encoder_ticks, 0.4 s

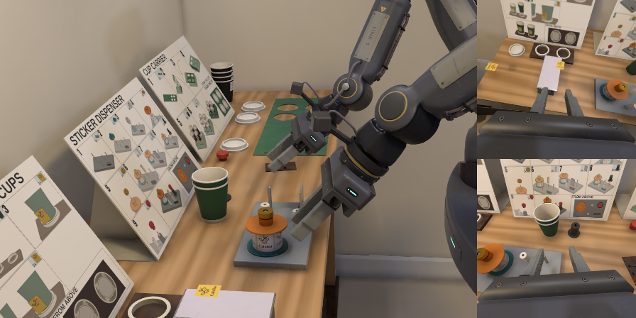R joints -11 32 -1 124 -149 28 -43, 531 -124 921, 76 12 -64, 17 -99 2, 50. L joints 12 -2 4 132 109 -13 55, 434 291 997, 67 6 -74, 9 -100 0, 34. Torso joints 492. Base. Camera 349 1086 1444, 19 -90 -39, -98 -18 -7
1922,2410,2040,3460,351,2366,1558,50,2190,2020,2099,3551,3286,1901,2672,34,492,0,0,2048

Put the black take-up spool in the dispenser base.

1935,2479,1906,3192,403,2001,1389,46,2191,2020,2099,3552,3279,1901,2678,34,493,0,0,2048
